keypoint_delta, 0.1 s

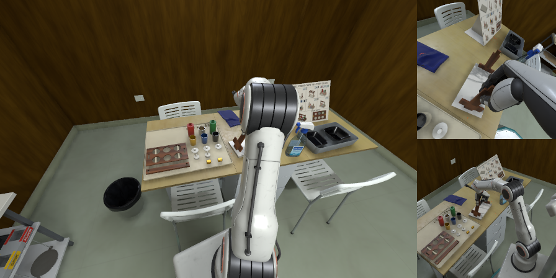R 223 637 728, -22 97 7, 93 19 32, 2, tips 21 52 176, 33 75 178, 8 77 177, -14 61 79, -31 60 72. Base. Head -24 43. Camera 794, 0 69 72, 100 0 0

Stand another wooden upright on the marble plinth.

R487499494518505505510501502t503530488i496485494m500487494r500500500l501500500 B500500500 E500500
